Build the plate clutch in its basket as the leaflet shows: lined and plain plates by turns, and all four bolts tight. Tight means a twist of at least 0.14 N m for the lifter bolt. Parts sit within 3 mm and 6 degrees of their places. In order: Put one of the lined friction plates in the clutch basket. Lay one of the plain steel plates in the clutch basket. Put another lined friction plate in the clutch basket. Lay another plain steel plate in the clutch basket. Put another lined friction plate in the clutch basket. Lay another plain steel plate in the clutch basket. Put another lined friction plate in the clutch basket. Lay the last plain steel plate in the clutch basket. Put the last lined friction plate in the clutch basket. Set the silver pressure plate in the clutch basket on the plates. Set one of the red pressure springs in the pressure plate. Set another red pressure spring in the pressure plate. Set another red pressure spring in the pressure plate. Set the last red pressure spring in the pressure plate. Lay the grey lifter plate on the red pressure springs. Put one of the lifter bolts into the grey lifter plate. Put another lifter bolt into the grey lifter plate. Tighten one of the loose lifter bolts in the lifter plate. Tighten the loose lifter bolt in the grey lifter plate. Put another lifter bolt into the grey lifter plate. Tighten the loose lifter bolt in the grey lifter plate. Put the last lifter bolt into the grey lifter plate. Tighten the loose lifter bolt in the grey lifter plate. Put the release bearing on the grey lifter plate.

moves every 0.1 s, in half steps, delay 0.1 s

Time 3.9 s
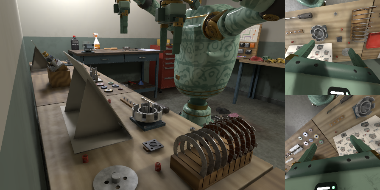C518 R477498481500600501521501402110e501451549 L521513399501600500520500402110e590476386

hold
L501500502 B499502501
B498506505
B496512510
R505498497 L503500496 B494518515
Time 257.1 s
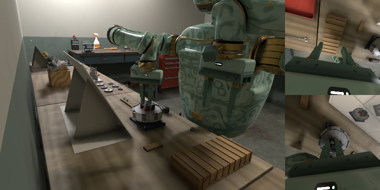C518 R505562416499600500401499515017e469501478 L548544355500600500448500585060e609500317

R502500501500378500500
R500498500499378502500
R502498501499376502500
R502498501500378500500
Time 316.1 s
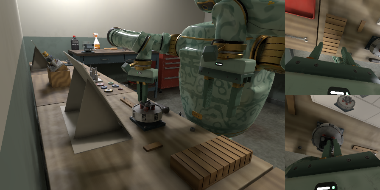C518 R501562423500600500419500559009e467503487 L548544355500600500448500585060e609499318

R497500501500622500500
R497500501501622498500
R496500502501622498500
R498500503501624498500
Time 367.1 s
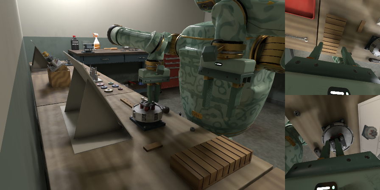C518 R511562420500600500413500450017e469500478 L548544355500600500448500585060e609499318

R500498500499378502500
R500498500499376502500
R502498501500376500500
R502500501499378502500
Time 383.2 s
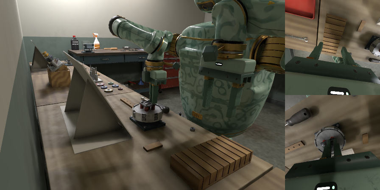C518 R512562420500600500526500403009e471491478 L548544355500600500448500585060e609500318

R499500502501620498500
R499500502501620498500
R499500502501620498500e495528501
R499498502501622498500
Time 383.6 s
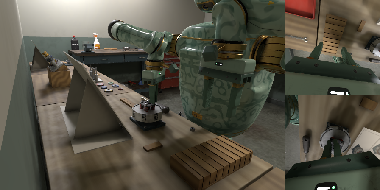C518 R512562420500600500443500418009e470495478 L548544355500600500448500585060e609500318

R499498502501622498500
R499500502501620498500
R499500502501622498500
R499500502503622499500
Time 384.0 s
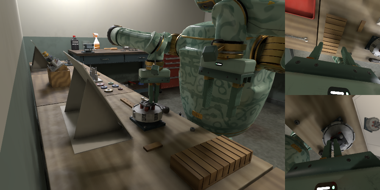C518 R512562420500600500400500491009e469501478 L548544355500600500448500585060e609499318

R499500502503620499500
R499500502501620498500
R499500502500622500500
R499500502501622498500
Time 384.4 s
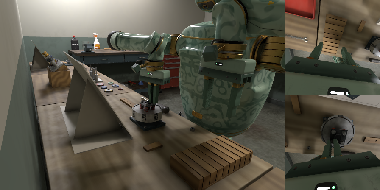C518 R512562420500600500430500571009e468507478 L548544355500600500448500586060e609499318

R499500502501620498500e499540497
R499500502503620499500
R499500502503622499500
R498500503501622498500
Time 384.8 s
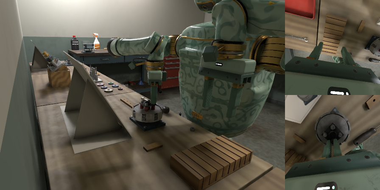C518 R512562420500600500510500600009e468515478 L548544355500600500448500585060e609500318

R498500503501612498500
R498500503501572498500
R498500503502528501500
hold
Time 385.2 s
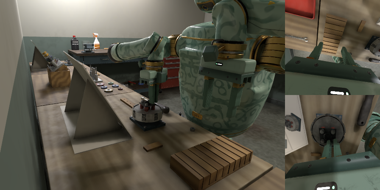C518 R512562420501600499568500573009e469521478 L548544355500600500448500585060e609500318

hold
R499500502500500500500
hold
hold
hold
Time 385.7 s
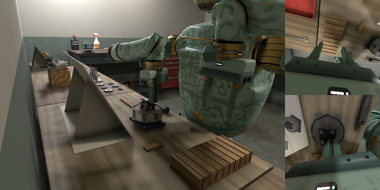C518 R512562420501600499569500572009e469521477 L548544355500600500448500586060e609500318

R500500500500500500500
hold
hold
hold
R500500500500500500500
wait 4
R499500502500494500510
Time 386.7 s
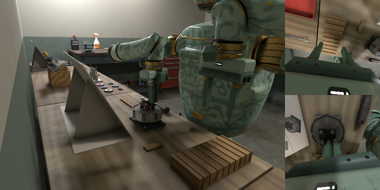C518 R512562420501600500570500572009e469521477 L548544355500600500448500586060e609500318

R498500503502484501508
R498498503501462503500
R502498501499440502500
R502498501499418502500
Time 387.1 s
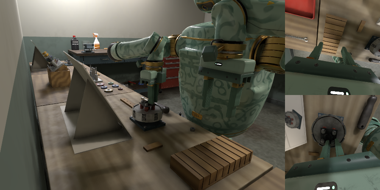C518 R511562420500600500555500584017e469520477 L548544355500600500448500585060e609500318

R500500500500404500500
R500498500500398500500
R502498501500404500500
R505498503497438501500
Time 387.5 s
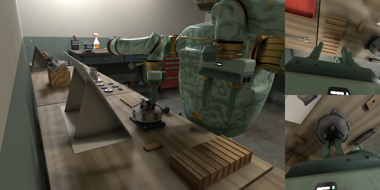C518 R511562420500600501489499599017e468514478 L548544355500600500448500585060e609500318

R510500503498476499500
R508502502
R504504500
hold
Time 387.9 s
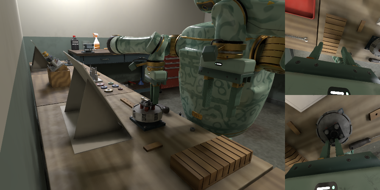C518 R513563421501600500471500596017e468512478 L548544355500600500448500585060e609500318

hold
R499500502
hold
hold
hold
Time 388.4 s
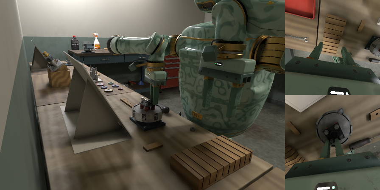C518 R513563421501600500471500596017e468512478 L548544355500600500448500585060e609500318

R502498501500500500483
hold
hold
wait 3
R500500500502542501500
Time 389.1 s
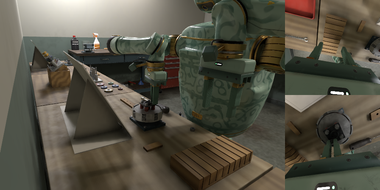C518 R513563420501600500471500596009e468512478 L548544355500600500448500585060e609500318

R501500498502584501500
R501500498501602498500
R499500497501602498500
R498500499501602498500
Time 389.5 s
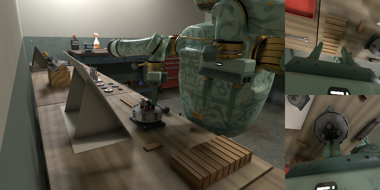C518 R513563420500600500526500596009e469516477 L548544355500600500448500586060e609500318

R498500499500596500500
R498500499500562500500
R500500500500526500500
hold
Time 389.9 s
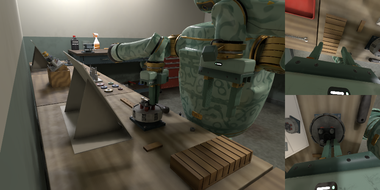C518 R512563420500600500573500569010e469521476 L548544355500600500448500586060e609500318

hold
hold
R500500500500500500510
R500500500500500500507
hold
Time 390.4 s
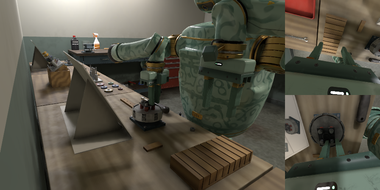C518 R513563419500600500574500568019e469521476 L548544355500600500448500585060e609500318

hold
R502492501
R502478501
R487470523
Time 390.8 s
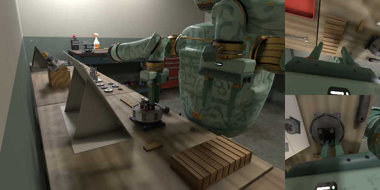C518 R512562419500600500574500568017e469521476 L548544355500600500448500585060e609500318

R465472561
R448474590
R445476600
R445476600
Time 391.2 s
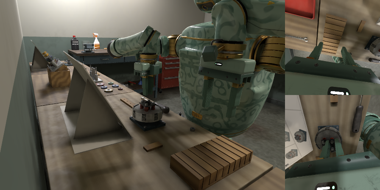C518 R505557433500600499573500568017e466517489 L548544355500600500448500586060e609500318

R445476600
R444476601502500501500
R444476601
R442476600
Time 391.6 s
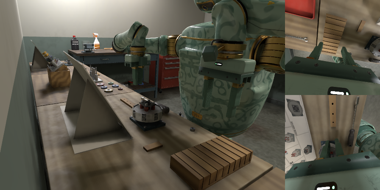C518 R494552454501600499573500568017e468514517 L548544355500600500448500585060e609500318

R442476600503500502500
R443476603
R444476601
R444476601
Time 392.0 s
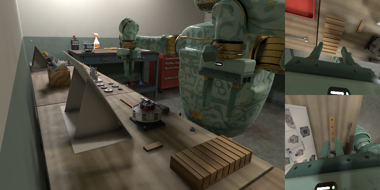C518 R483547475500600499573500568017e480510543 L548544355500600500448500585060e609500318

R443476603
R456480581
R477490540
hold
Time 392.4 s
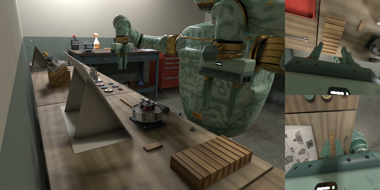C518 R474543493501600499573500568017e494509558 L548544355500600500448500585060e609500318

R500500500
hold
B496500500
B486500500
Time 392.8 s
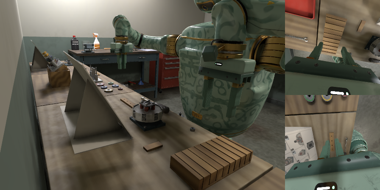C518 R474543493501600500573500568017e495509559 L548544355500600500448500585060e609500318

B476501499
B475501499
B485500500
hold
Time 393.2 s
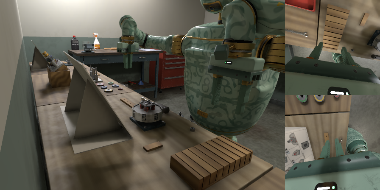C518 R482542498500600499574500568017e502509563 L556544360500600500448500586060e616500321

hold
hold
hold
hold
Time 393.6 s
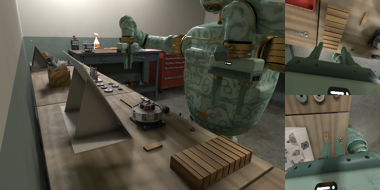C518 R482543498500600500574500568017e503509564 L556544360500600500448500586060e617500322

hold
hold
hold
L496522539500500500472
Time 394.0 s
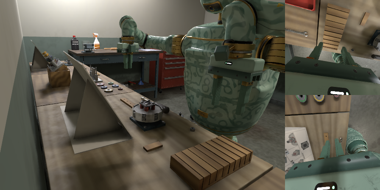C518 R481543498500600500574500568017e503509564 L556544360500600500448500586060e617500322

L488544576
L484554595
L485554598
L488556597
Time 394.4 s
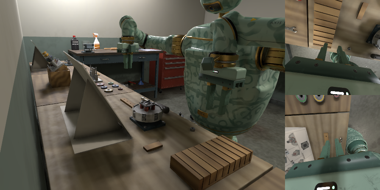C518 R481543498500600500574500568017e503509564 L554553375500600500448500586032e606500322

L486556596
L484554595
L486554596
L490558585
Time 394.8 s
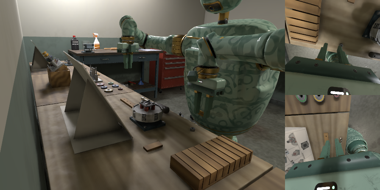C518 R481543498500600500574500568017e503509564 L551565395500600500448501586032e584504328

L491558568501498503500
L495538541
L498514515
hold
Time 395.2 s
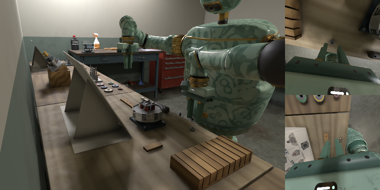C518 R481543498500600500574500568017e503509564 L550574406500600500447500585032e568510337

hold
hold
hold
hold
L502522501
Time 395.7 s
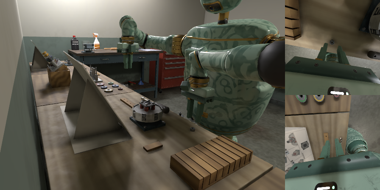C518 R481543498500600500574500568017e503509564 L550574406500600500447500585032e568511337

L502544501
L503550499
L503540499
L502524501
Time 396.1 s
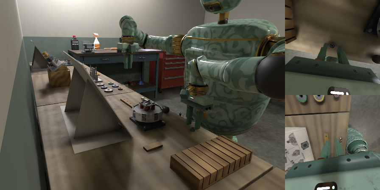C518 R481543498500600500574500568017e503509564 L550582406500600500447500585032e568517337

hold
hold
hold
hold
L503500499498500499468
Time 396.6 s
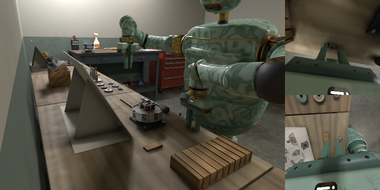C518 R481543498500600500574500568017e503509564 L550584407499600500448500585032e568519337

hold
L500498500
hold
hold
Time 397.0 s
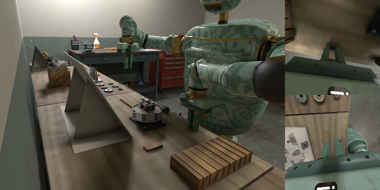C518 R481543498500600500574500568017e503509564 L551584406500600499448500585018e568519337

hold
L502486501
L496468502
L474444508
L452426516
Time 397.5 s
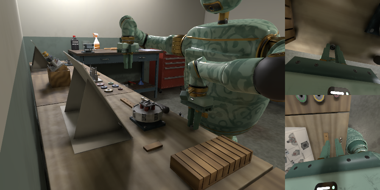C518 R481543498500600500574500568017e503509564 L550581407500600499448500585018e568516337

L437418521503500499500
L434420522
L426428524
L421442526e462470543
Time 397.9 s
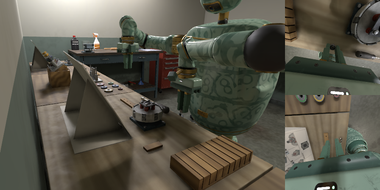C518 R481543498500600500574500568017e503509564 L538565411500600500447500585018e562503342

L411460530
L404476530
L401492531
L408508528
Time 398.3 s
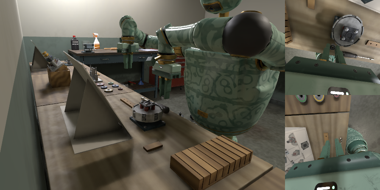C518 R481543498500600500574500568017e503509564 L520556417501600500448500585018e553499353

L442520517
L478526506
L498518499
hold
